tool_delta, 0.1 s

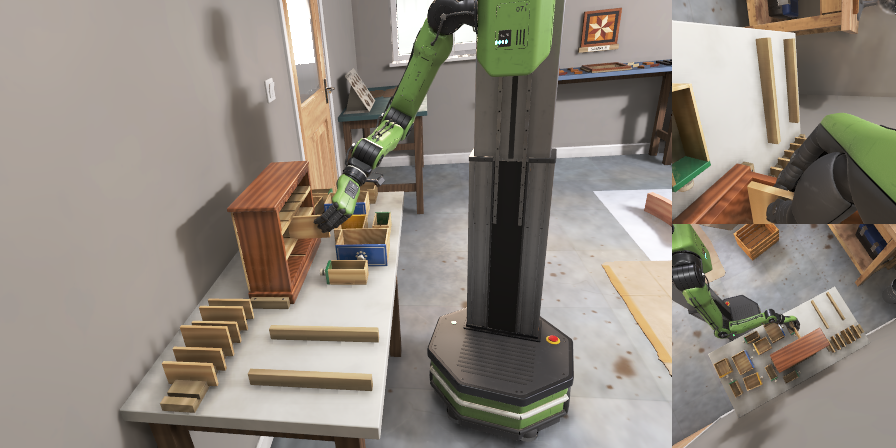R -85 499 1064, -74 67 6, 3 13 -99, 1, tips 16 37 124, 19 54 126, 4 52 124, -12 49 121. Base. Camera 663, -5 42 91, 99 11 0

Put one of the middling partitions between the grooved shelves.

R499499503499499500499t498532484i500479490m500494497r500496498 B500500500
